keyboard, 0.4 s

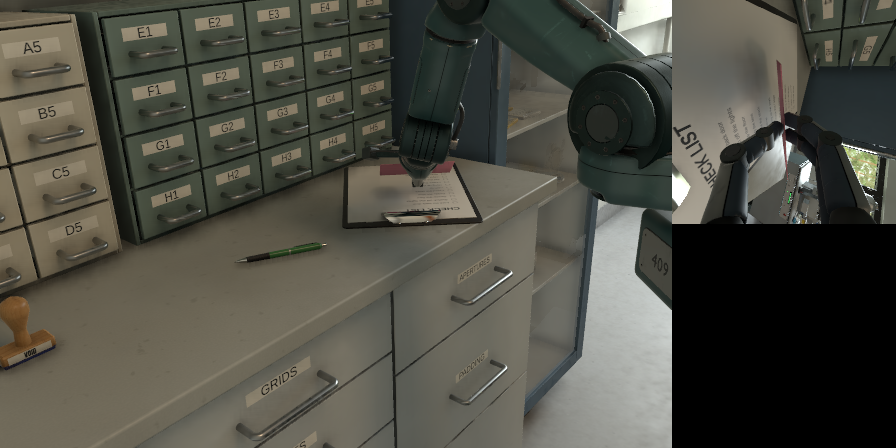R 118 342 1068, 4 45 89, 2 -89 45, 0, tips 0 -7 121, 10 5 123, -10 5 123. Camera 412, -2 38 92, 100 6 0

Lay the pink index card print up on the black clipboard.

> d6 f24 w8
